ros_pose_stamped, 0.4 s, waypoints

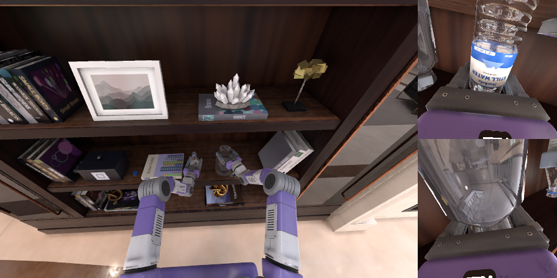R 714 -133 187, 88 47 1, -47 88 0, 85. L 708 55 121, 97 -24 0, 24 97 0, 66. Camera 54 -4 907, 74 -3 -67, -5 -100 0
right_pose: {position: {x: 0.7137, y: -0.1331, z: 0.1867}, orientation: {x: -0.171, y: 0.683, z: 0.170, w: 0.690}}
right_gripper: {position: 0.0851}
left_pose: {position: {x: 0.7075, y: 0.0550, z: 0.1209}, orientation: {x: 0.084, y: 0.701, z: -0.086, w: 0.702}}
left_gripper: {position: 0.0655}

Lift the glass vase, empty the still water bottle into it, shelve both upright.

right_pose: {position: {x: 0.7137, y: -0.1331, z: 0.1867}, orientation: {x: -0.171, y: 0.684, z: 0.170, w: 0.689}}
right_gripper: {position: 0.0940}
left_pose: {position: {x: 0.7066, y: 0.0560, z: 0.1199}, orientation: {x: 0.084, y: 0.701, z: -0.086, w: 0.703}}
left_gripper: {position: 0.0935}
